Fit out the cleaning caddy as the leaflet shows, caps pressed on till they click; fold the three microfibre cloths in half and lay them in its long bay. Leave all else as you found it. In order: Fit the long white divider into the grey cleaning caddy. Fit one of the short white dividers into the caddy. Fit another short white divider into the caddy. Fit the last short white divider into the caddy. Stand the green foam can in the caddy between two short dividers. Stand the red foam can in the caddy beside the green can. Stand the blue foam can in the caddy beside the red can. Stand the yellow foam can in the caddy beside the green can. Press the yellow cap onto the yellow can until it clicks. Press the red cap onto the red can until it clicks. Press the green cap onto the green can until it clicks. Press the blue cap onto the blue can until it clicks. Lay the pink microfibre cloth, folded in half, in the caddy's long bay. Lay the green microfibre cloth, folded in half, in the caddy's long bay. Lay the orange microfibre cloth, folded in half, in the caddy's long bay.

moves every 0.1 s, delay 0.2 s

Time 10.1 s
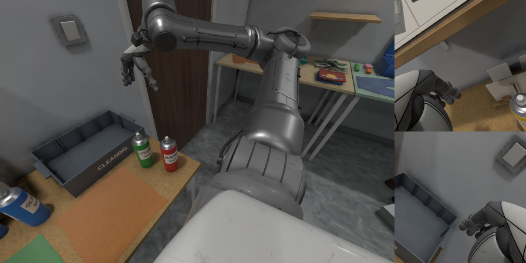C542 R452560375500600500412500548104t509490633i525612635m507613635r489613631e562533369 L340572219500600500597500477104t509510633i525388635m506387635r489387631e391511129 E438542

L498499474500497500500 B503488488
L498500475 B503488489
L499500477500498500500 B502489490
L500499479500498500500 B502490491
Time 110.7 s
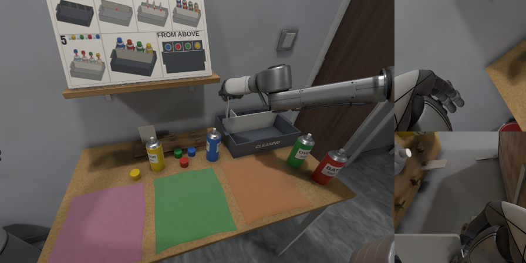C538 R536576410494566575401489502000t517541633i527555635m509557636r489551631e621520312 L375572308487599494539499408069t512492634i525407635m506407635r489406631e350516210 E485538

R523498516500493500500t505532484
R523498516500494500500
R522499515500494500500
R522498515500493500500e494507509
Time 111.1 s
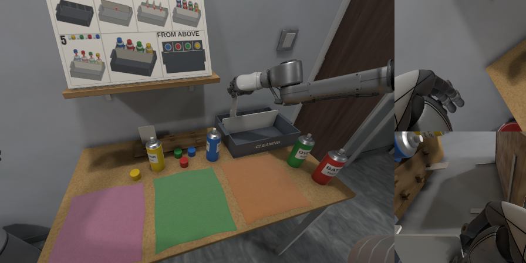C538 R546576418485566574401488491000t517541633i527555635m509557636r489551631e618516313 L375572308487599494539499408069t512492634i525407635m506407635r489406631e350516210 E485538

R522498515500493500500e494512511
R522499516500494500500e493514513
R518499513500495500500
R509499505
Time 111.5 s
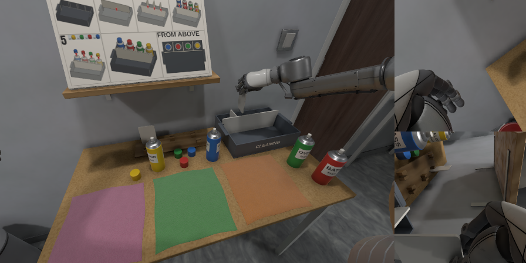C538 R556575425476566571403488479000t517541633i527555635m509557636r489551631e616520317 L375572308487599494539499408069t512492634i525407635m506407635r489406631e350516210 E485538

hold
R500498498501500500500i494481491m496483490
R500498499
hold
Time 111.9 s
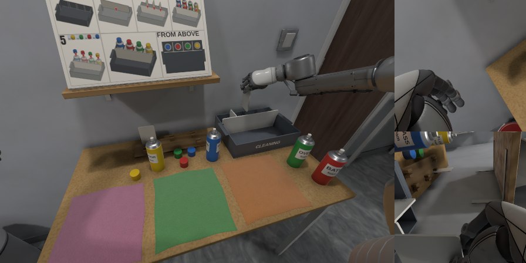C538 R558575427474566571404488477000t517541633i526555635m509557636r489551631e615522318 L375572307487599494539499408069t512492634i525407635m506407635r489406631e350516210 E485538

R504501502500499500500i495479489m499485491
R512504508500497500500
R517506512500496500500m500486492
R515508511500497500500i494480490m503488493
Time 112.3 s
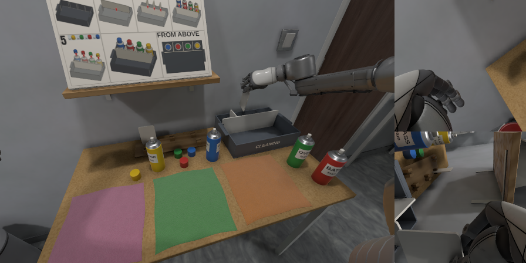C538 R561576429473565571404488475000t517541633i526556636m503556635r489551631e614523320 L375572308487599494539499408069t512492634i525407635m506407635r489406631e350516210 E485538

R512509508500498500500
R509506505m498484490
R505503503m495483489
hold
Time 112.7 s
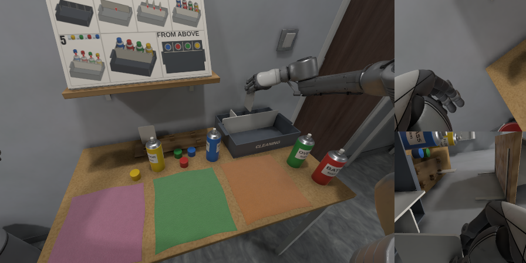C538 R566580433470566569405487471000t517541633i526555635m509557635r489551631e611528324 L375572307487599494539499408069t512492634i525407635m506407635r489406631e350516210 E485538

Rm497484490
hold
hold
hold
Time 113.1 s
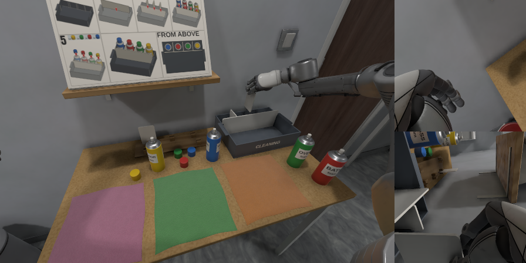C538 R567581433470566569405487471000t517541633i525556635m509556635r489551631e611529324 L375572307487599494539499408069t512492634i525407635m506407635r489406631e350516210 E485538

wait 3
R499499498500499500500
R500500498499498499500
R500501499499497498500
R500501499499497499500e494509507
R500502499499497499500e494510507
